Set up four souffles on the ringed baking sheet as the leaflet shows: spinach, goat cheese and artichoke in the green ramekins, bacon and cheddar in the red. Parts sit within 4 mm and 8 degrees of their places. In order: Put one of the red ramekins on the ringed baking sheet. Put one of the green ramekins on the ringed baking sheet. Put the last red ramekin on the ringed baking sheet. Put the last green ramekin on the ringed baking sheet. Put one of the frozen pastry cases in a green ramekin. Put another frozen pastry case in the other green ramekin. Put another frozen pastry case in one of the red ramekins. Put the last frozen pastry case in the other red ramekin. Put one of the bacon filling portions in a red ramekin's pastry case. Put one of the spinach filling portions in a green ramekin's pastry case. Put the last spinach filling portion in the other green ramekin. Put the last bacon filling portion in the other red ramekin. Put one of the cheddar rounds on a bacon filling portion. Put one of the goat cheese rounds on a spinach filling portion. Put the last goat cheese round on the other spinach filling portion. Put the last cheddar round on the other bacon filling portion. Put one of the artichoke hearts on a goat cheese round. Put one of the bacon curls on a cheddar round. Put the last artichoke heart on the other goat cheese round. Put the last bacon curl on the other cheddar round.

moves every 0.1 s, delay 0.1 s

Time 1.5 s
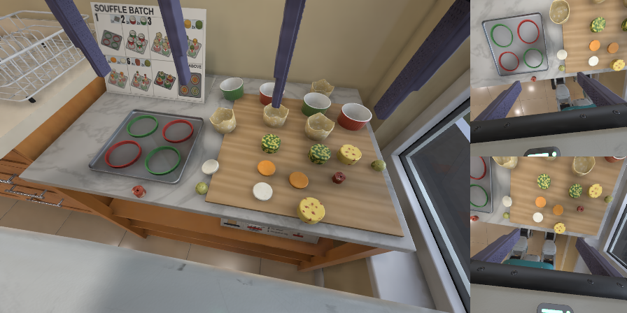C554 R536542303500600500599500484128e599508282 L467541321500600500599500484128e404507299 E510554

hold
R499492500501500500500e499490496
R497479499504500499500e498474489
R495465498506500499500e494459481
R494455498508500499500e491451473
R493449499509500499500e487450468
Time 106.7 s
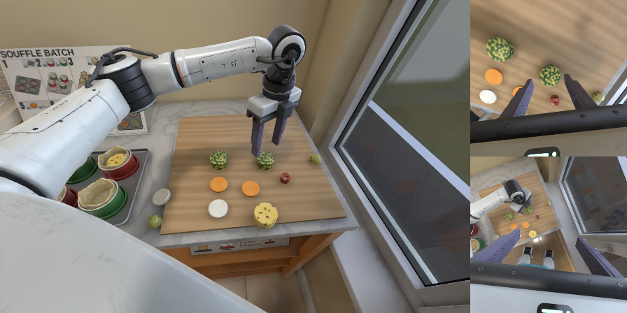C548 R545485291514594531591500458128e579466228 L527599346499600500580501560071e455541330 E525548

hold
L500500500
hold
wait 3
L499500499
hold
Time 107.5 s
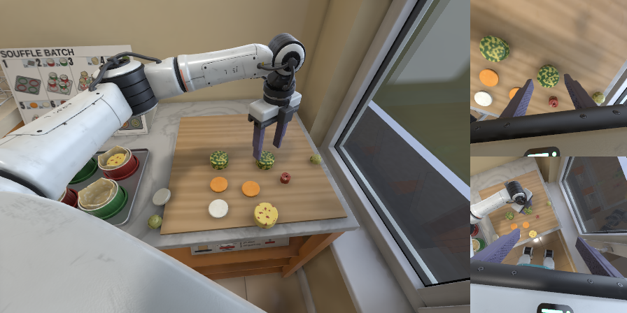C548 R545485291514594531591500458128e579466228 L528600347500600500580500560071e455541330 E525548

hold
hold
L500509500500500500497
L500518500
L500519500
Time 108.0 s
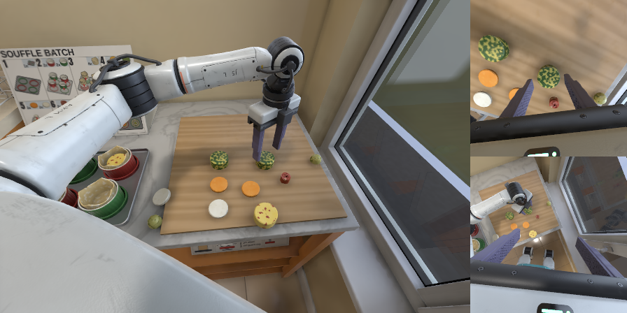C548 R545485291514594531591500458128e579466228 L527604346500600500580500560071e455543330 E525548

L500514500
L500507500500500500497
hold
L501500500500500500497
hold
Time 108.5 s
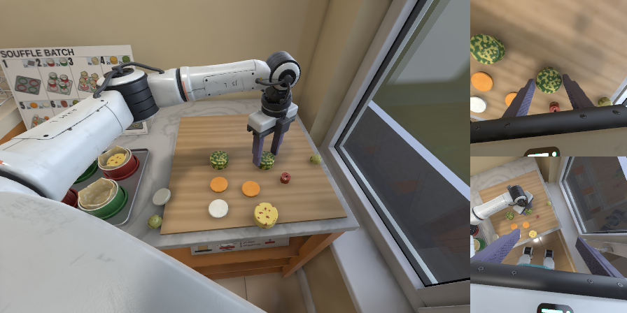C548 R545485291514594531591500458128e579466228 L528608346500600500580500560061e455545330 E525548

L500500500500500500497
hold
L500500500500500500497
hold
L500500500500500500497
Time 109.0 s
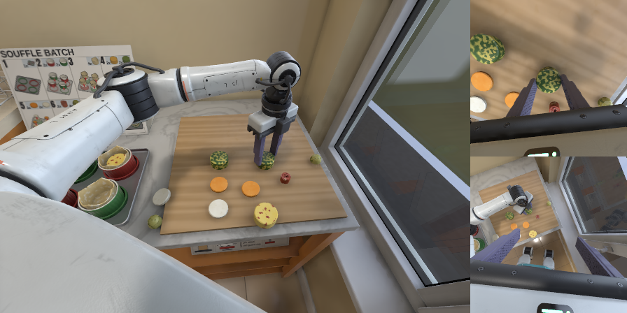C548 R545485291514594531591500458128e579466228 L528608346500600500580500560054e455545330 E525548

hold
hold
L500500500501500500497
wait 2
L500488500
L498475500
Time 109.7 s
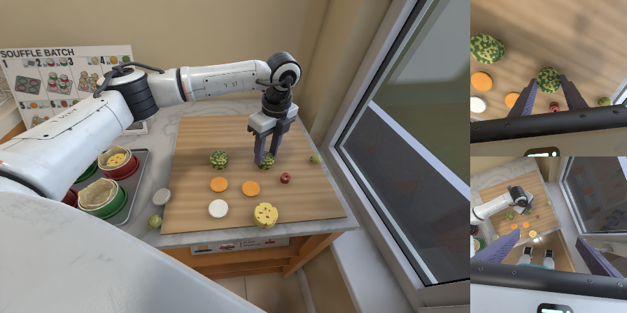C548 R545485291514594531591500458128e579466227 L527606346500600501580500560053e455544330 E525548

L491467499500501500500
L481468497500502500500
L467477495500503500500
L456487494499504500500
L451493493499505500500
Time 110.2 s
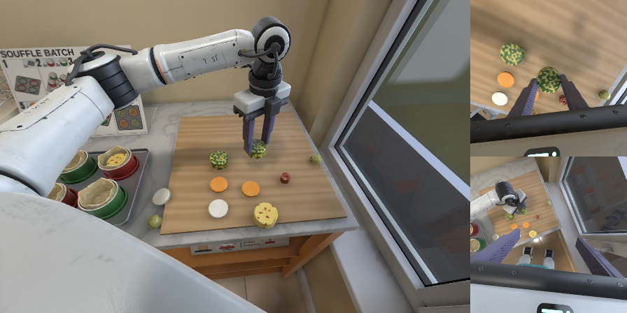C548 R545485291514594531591500458128e579467228 L514592344500600501583499556053e441539330 E525548

L450495493499505500500
L450496492499505501500
L450495493499505501500
L450495493499505501500
L450495493499504500500
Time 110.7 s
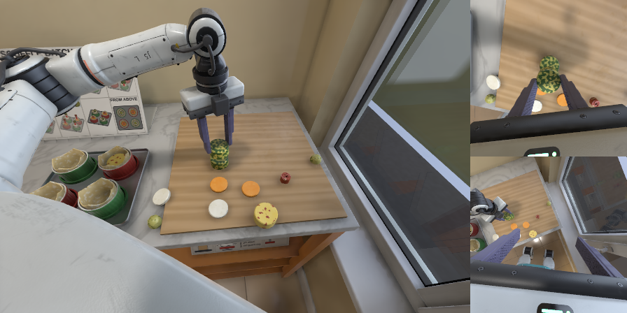C548 R545485291514594531591500458128e579467228 L487589340501600501588499548053e415538323 E525548

L451495493499504500500
L453496493499505501500
L463497494500504501500
L474498496500502501500
L487498498
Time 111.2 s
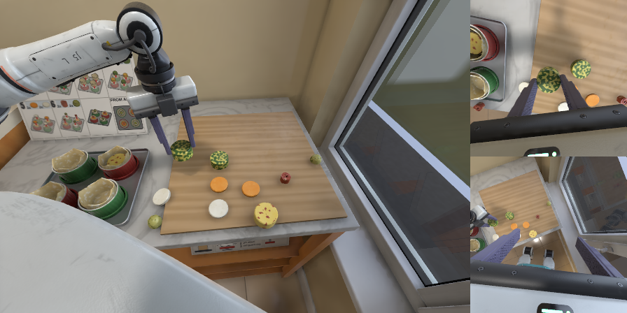C548 R545485291514594531591500458128e579467228 L465587337501600501591499542053e396538311 E525548

L496499500
hold
hold
hold
hold
B500500503
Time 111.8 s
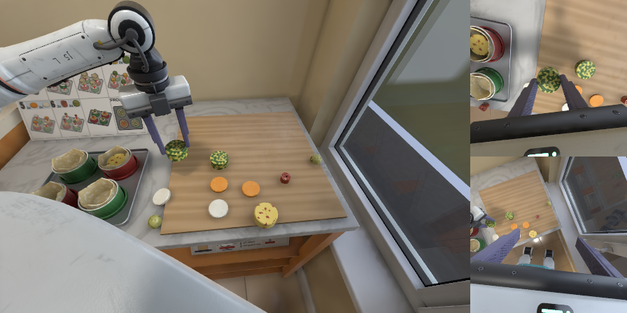C548 R545485291514594531591500458128e579466228 L464587337500600500591500542053e396538311 E525548

B500500514
B500500530
L499500500 B500500546
L498500499 B500500557
R499500500 B500500565
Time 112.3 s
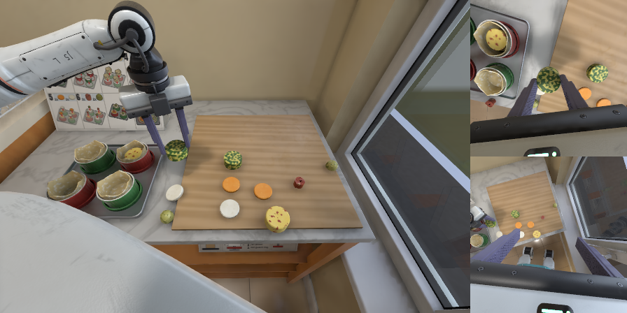C548 R545485291514594531591500458128e579466227 L463587337500600500591500542053e395538310 E525548

R499500500 B500500569
B500500569
B500500565
B500500557
B500500546
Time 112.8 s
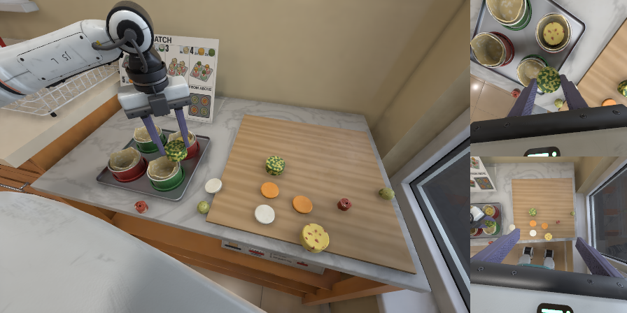C548 R545485291514594531591500458128e579466228 L463587337500600500591500542053e395538310 E525548

B500500532
R501500500 L501500500 B500500516
L502500501
hold
R501500500
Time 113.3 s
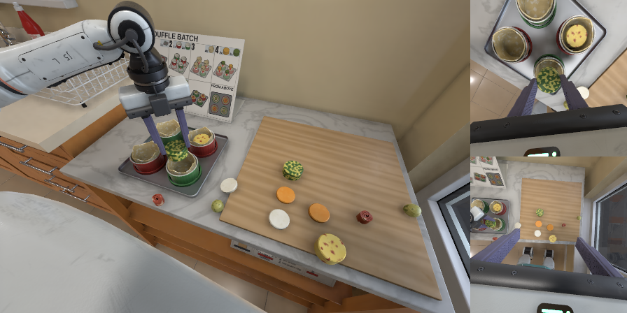C548 R545485291514594531591500458128e579466228 L464587337500600500591500542053e396538311 E525548

hold
hold
hold
L500512500
L501524500
L500528500
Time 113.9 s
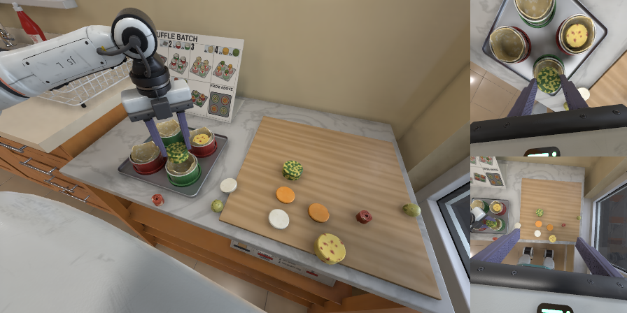C548 R545485291514594531591500458128e579467228 L464593337500600500591500542053e395539310 E525548

L500527500
L500521500
L500514500500500500510
L500507500
hold
